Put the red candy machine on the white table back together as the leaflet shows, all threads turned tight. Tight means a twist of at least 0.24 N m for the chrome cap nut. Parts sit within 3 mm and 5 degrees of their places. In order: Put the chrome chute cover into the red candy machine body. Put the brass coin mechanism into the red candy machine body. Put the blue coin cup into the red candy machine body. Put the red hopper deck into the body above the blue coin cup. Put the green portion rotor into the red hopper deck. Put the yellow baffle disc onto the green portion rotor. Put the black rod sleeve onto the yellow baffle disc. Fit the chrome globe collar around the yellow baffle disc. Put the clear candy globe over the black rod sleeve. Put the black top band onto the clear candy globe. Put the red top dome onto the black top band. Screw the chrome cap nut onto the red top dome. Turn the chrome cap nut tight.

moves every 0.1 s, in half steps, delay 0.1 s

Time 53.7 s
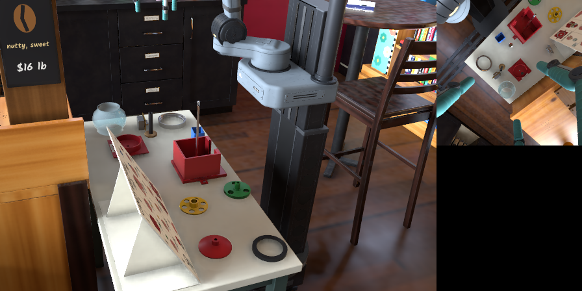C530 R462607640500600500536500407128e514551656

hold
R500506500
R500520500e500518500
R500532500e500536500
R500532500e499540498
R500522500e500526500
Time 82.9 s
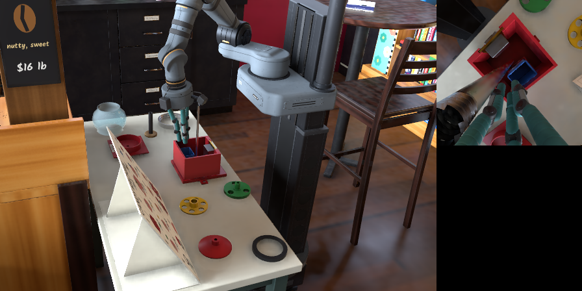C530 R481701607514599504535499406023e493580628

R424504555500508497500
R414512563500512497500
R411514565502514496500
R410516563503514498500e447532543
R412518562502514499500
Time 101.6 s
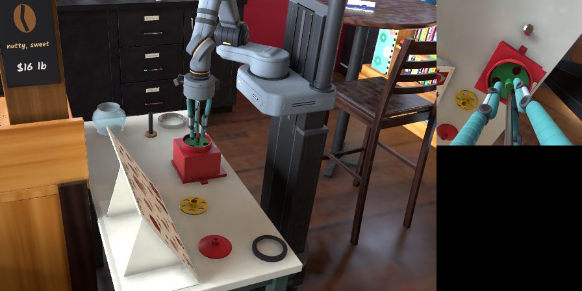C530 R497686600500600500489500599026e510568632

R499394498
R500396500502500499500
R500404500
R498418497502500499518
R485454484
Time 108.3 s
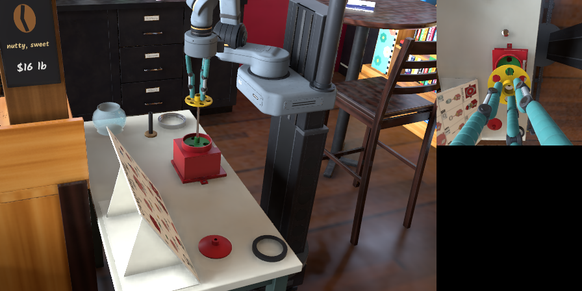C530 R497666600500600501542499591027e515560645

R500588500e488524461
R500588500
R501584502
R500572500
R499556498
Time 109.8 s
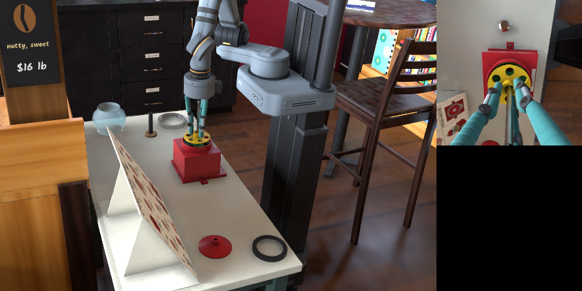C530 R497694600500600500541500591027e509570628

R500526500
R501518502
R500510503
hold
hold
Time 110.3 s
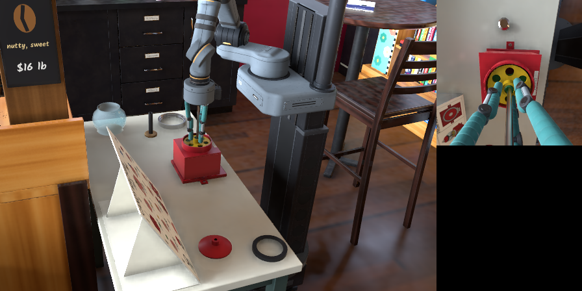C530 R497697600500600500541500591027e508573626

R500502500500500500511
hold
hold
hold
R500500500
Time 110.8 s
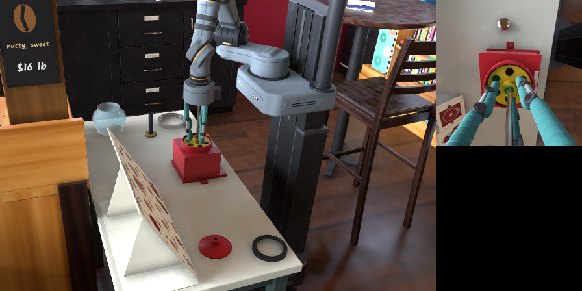C530 R497698600500600500541500591038e508573626

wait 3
R500476500
R500450500
R500422500
R500402500
R499392498
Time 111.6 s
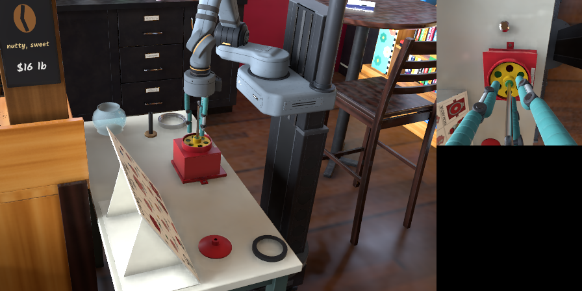C530 R497682600499600499541501591038e512565636

R500392500
R500400500
R497412502502500499496
R483442521
R467474540503504500500
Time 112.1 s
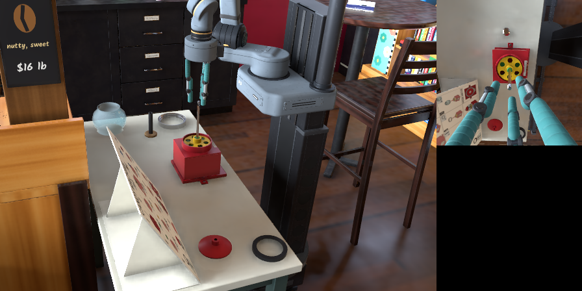C530 R496658600499600499541501591034e516559651

R449506562503506500500
R437530578502508499500
R431546585500510500500
R430550583500512500500
R433554584501512502500
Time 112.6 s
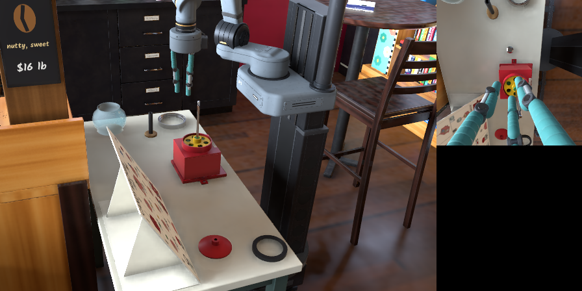C530 R479665622501600500548500587034e513560657

R436558581501512502500
R435560580500512503500
R435560580500512503500e447530520
R435562580502510503500e444536522
R438564577502510503500
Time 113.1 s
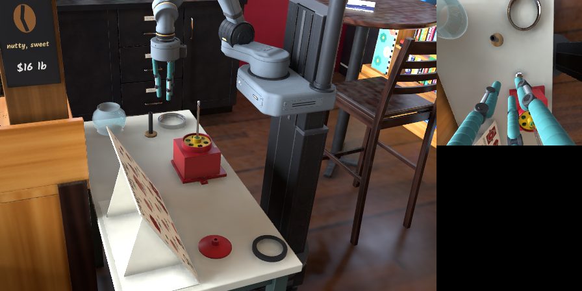C530 R462682644501600500557499582034e498567661

R439568572500510503500
R444570565500508503500
R459562549
R475548529
R488526511
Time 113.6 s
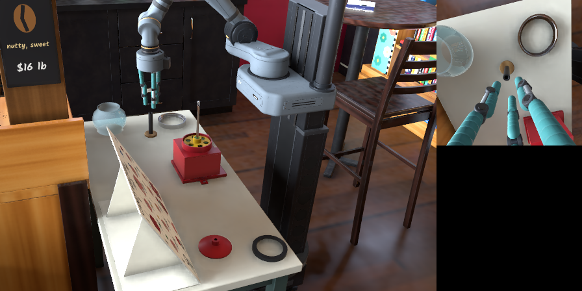C530 R450699659501600499562500579034e483578667

hold
hold
hold
R502512496501502502500
R504524492
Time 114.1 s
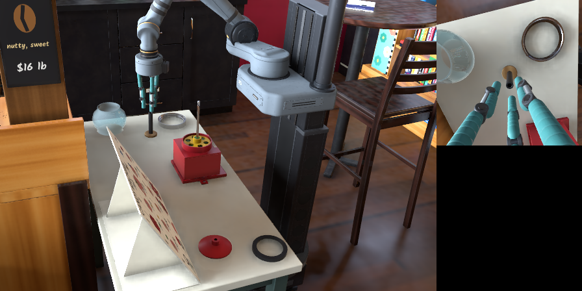C530 R450701659500600500562500578034e482579666

R502534493
R500538497
R500538500
R501534502
R500520500
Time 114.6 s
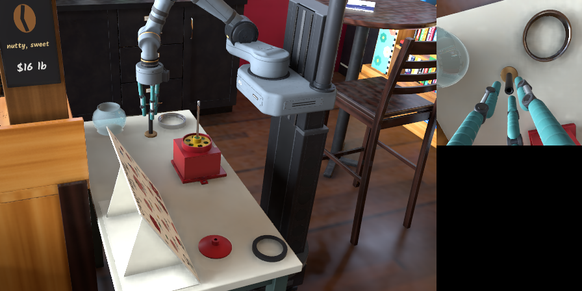C530 R450709658500600500563500578034e477585664

R500506500
hold
R500500500501500502475
R500500500
R500500500500500500500
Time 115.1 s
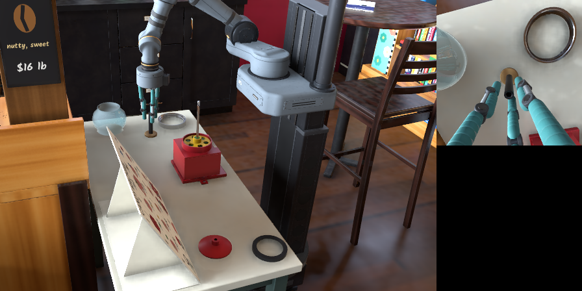C530 R450711658499600501562500578025e477586664

hold
hold
hold
hold
hold
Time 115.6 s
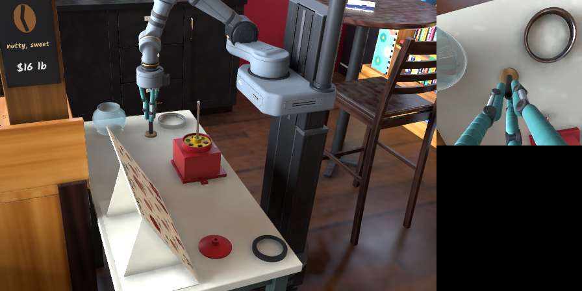C530 R450711658499600501562500578015e477586664

hold
hold
R500478500
R502454496
R510436487
R521426474
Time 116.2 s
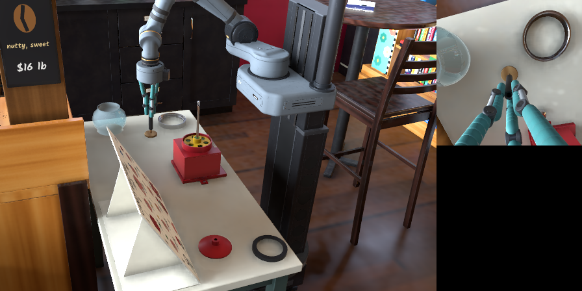C530 R452700656498600500563501578015e482579665

R534420456
R547416439
R554416432
R557420429
R558422428
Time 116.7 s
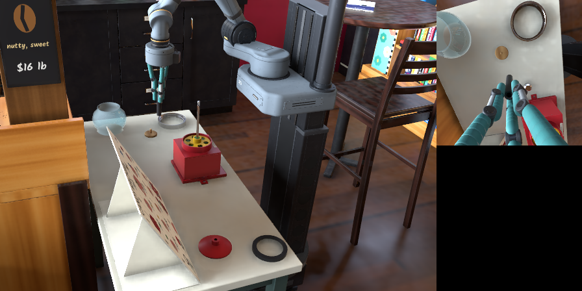C530 R465678640498600501563501578015e501565660

R558422428
R560424427
R560426427499500498500
R560426424
R562426423
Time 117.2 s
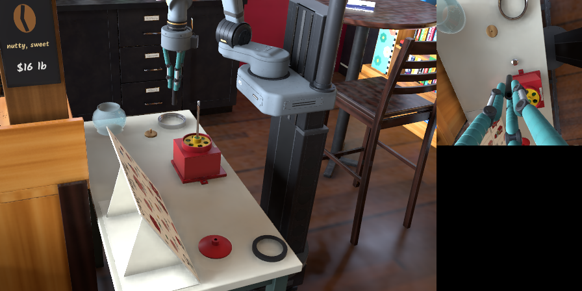C530 R481657620497600500563502578015e516558660

R562428423
R562434423
R560444427
R553458434
R539486453
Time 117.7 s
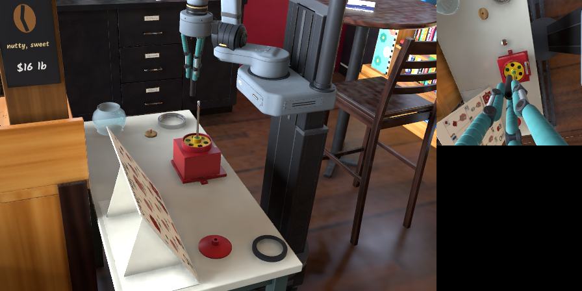C530 R496642602498600500563501578015e519558655

R522512473
R509516488
hold
hold
hold
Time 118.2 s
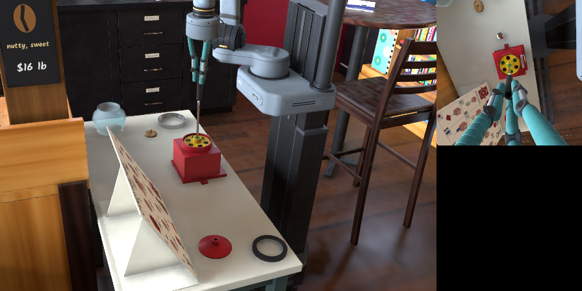C530 R497645599498600500563501578015e518558652

R500504500
R498506501499500498500
R500510503
R500512503
R500516500
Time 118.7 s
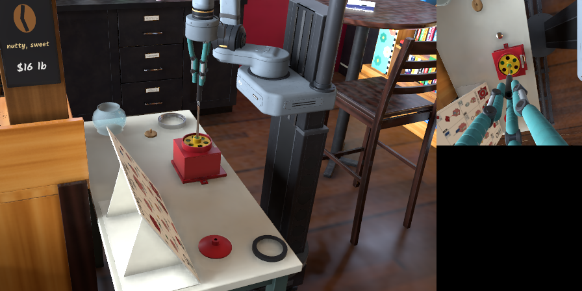C530 R497647600499600499563501578015e518558652

R499522498
R500540500
R500558500
R500566500
R500568500e487512477
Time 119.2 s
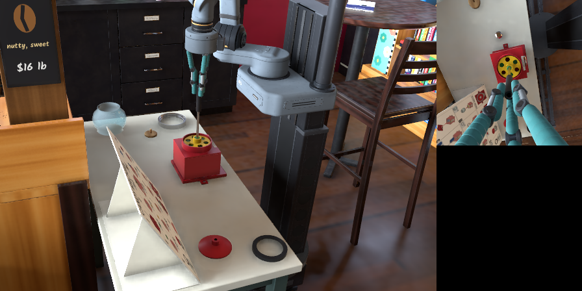C530 R497661600499600500563500578015e516559648

R498568501e489514473
R500568503e487514470
R500564500e487514467
R500560500e489518468
R500542500
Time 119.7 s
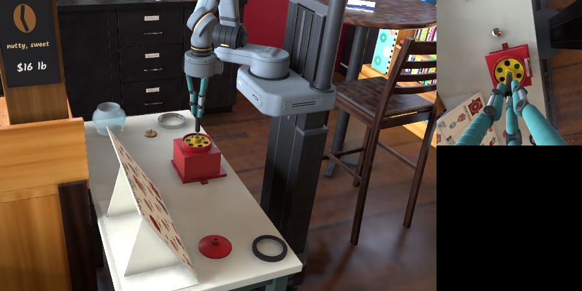C530 R497678600499600500563501578015e512563639

R500522500
R501508502
hold
hold
R500504500502500499510
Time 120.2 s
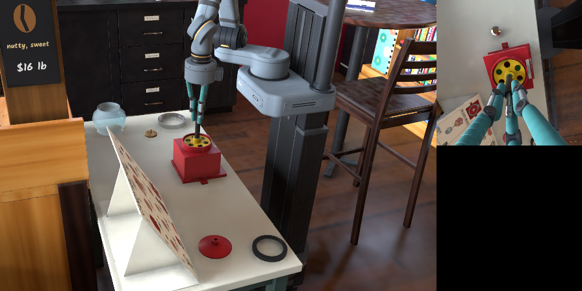C530 R497680600499600499563501578015e512564637

hold
hold
hold
hold
hold
R500480500
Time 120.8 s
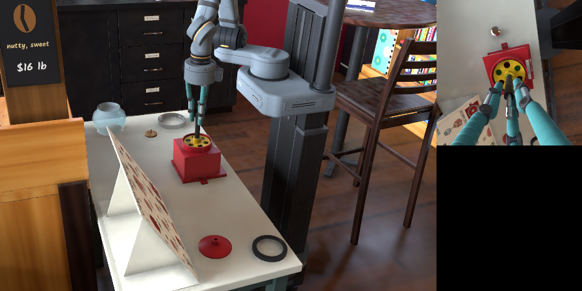C530 R497681600499600500563501578025e512564637

R500456500
R500430500
R498416501
R494426502
R486450505502500499496
